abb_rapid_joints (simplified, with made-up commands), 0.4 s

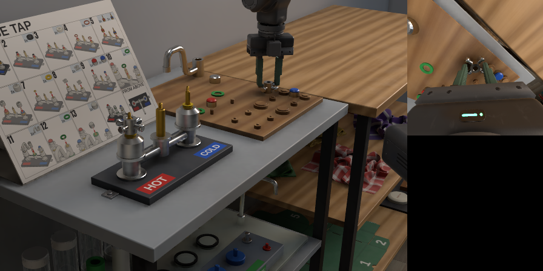R joints -38 50 82 0 47 41, 519 273 44, 0 0 -100, -6 -100 0, 36. Torso joints 476. Base. Camera -925 768 546, 89 -20 -40, -21 -98 1
MoveAbsJ [-37.7,50.4,82.4,0.1,47.5,40.8], v10, fine, tool0;
g_MoveTo 35.8;
Set_torso [475.8];
Set_base [0.0,0.0,0.0];

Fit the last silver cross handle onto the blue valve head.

MoveAbsJ [-37.7,50.4,82.3,0.1,47.5,40.8], v10, fine, tool0;
g_MoveTo 0.0;
Set_base [0.0,-0.1,0.0];
